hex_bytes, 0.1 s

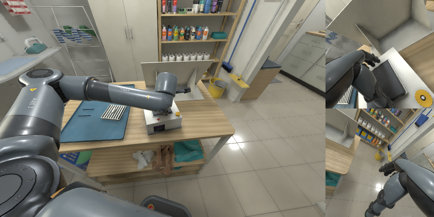R 488 141 133, 0 100 1, 25 -1 97, 96, tips 17 -13 122, 29 106 123, 6 107 125, -18 107 121. L -1 401 423, -1 100 0, 27 0 -96, 96, tips 17 15 121, 29 -108 122, 6 -110 124, -18 -109 120. Base. Head 15 45. Camera 512, 0 71 70, 100 0 0

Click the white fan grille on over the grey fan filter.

8008008008008008000008008008008008008008008008008008008007FE7FE7F3800800800000800800800800800800800800800800800800800800800800800
